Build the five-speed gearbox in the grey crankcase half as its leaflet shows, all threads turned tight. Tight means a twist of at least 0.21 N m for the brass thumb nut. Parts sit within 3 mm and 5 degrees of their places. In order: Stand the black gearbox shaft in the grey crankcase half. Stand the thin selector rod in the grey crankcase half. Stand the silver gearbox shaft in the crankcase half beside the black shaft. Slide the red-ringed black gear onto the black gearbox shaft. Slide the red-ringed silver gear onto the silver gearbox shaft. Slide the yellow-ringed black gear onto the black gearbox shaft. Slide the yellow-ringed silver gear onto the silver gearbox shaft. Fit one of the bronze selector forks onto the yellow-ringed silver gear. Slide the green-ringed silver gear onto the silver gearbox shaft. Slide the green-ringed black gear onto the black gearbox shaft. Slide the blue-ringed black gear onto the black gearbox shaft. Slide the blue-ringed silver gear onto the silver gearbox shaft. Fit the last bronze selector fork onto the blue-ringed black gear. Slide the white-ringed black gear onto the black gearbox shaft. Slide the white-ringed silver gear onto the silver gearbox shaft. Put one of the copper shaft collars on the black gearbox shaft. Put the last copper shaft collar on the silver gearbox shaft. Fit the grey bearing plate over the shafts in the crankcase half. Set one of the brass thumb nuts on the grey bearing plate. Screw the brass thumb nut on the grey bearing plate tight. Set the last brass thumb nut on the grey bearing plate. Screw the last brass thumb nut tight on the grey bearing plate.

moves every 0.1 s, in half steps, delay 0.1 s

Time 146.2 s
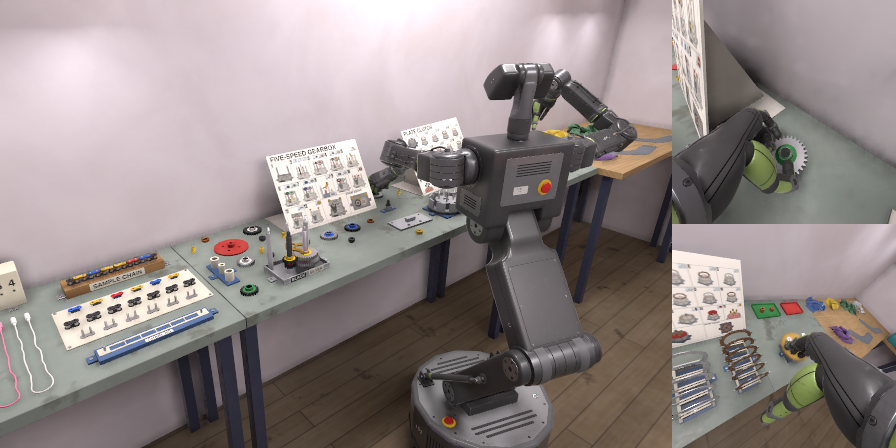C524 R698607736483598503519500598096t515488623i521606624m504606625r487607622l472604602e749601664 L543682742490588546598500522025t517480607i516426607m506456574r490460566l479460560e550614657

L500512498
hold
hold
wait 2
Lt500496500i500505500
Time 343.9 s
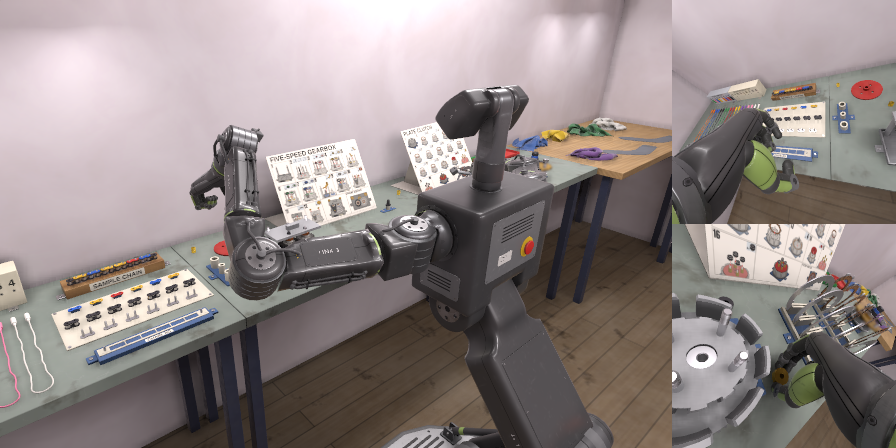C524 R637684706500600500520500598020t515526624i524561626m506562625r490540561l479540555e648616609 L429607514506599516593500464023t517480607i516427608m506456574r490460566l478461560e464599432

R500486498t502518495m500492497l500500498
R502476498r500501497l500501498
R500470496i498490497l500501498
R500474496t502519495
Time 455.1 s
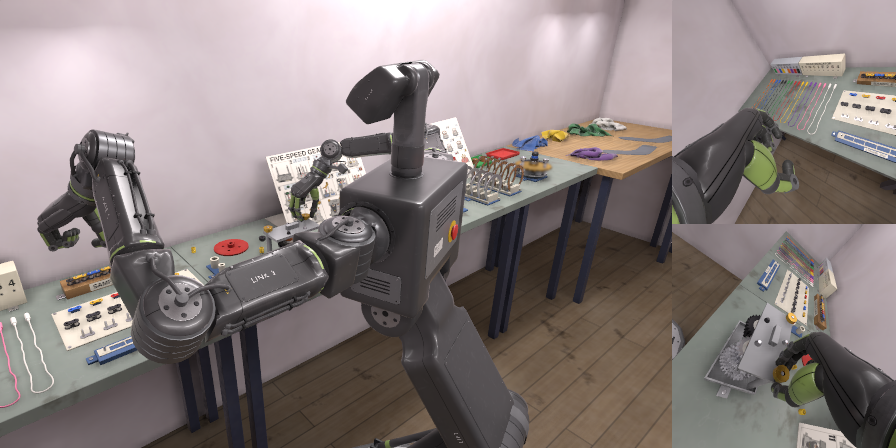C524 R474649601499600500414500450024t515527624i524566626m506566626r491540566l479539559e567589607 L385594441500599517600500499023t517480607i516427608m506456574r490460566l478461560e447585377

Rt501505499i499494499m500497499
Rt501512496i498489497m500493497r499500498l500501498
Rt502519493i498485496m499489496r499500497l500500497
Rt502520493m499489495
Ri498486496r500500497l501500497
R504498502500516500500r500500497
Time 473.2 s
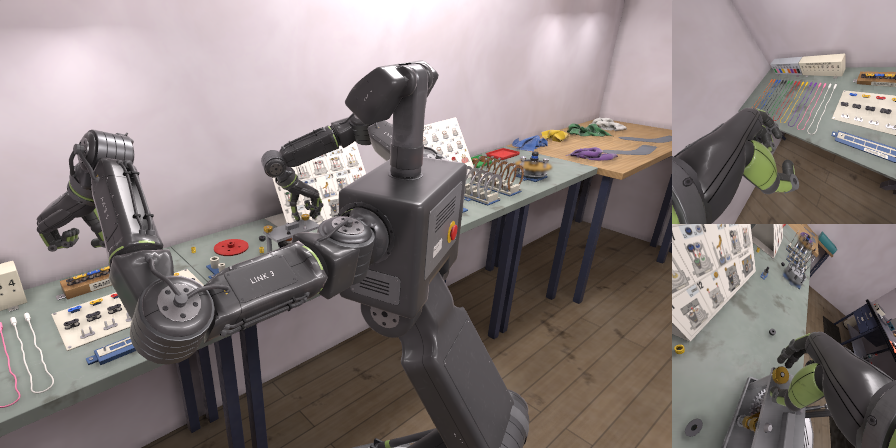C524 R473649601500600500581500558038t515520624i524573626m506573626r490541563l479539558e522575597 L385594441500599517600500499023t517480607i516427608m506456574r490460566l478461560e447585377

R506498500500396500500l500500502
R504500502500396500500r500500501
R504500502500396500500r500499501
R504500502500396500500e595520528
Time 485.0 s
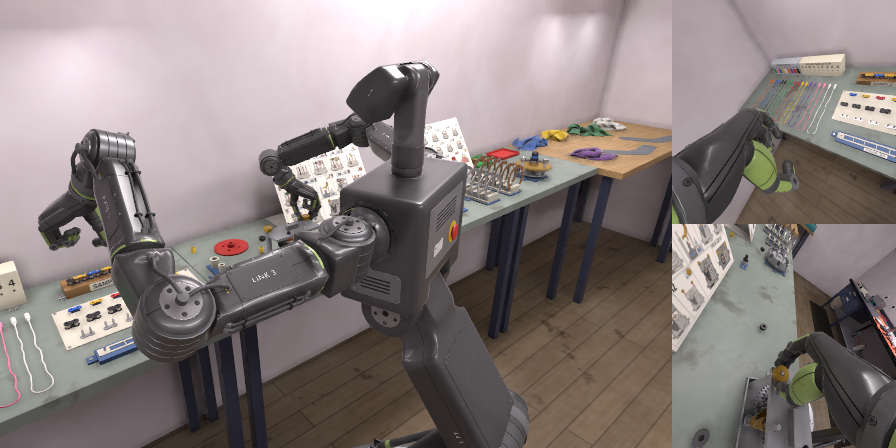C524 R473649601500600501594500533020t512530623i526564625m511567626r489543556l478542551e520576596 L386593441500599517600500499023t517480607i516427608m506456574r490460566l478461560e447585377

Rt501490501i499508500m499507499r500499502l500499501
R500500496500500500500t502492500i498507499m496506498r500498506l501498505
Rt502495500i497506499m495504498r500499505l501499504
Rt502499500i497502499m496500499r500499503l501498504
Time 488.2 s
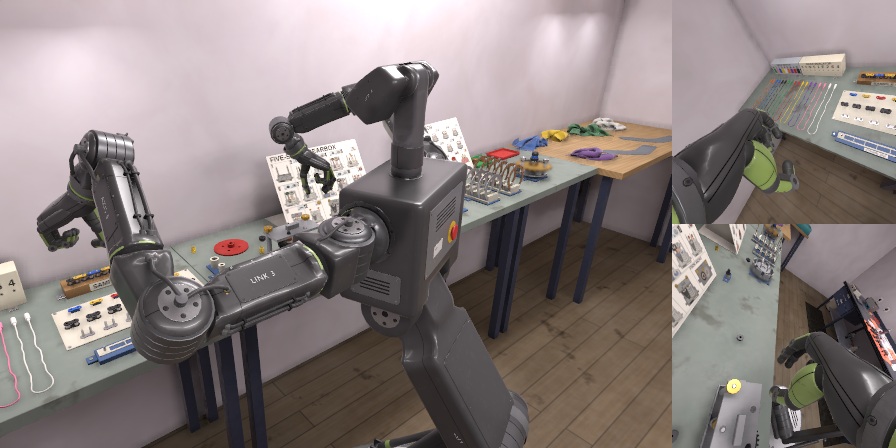C524 R483624593500600500594500533037t515521624i524572625m506573625r490540566l479539560e530550591 L385594441500599517600500499023t517480607i516427608m506456574r490460566l478461560e447585377

done
